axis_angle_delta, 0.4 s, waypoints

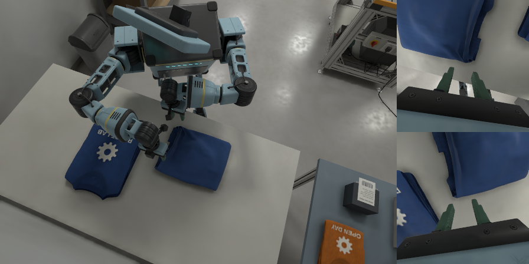R 566 -172 159, 10 9 -99, 49 86 13, 41. L 377 -62 160, 6 12 -99, -51 -85 -13, 41. Base. Camera 927 -90 1159, -41 10 -91, 16 99 4

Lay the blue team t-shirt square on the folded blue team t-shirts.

right position: 0.0 -0.3 -5.7; rotation: -0.99 0.14 0.01 0.3; gripper: 6.0
left position: 0.1 -0.5 -5.7; rotation: -1.00 0.08 -0.01 0.6; gripper: 5.9
base: 0.0 0.0 0.0
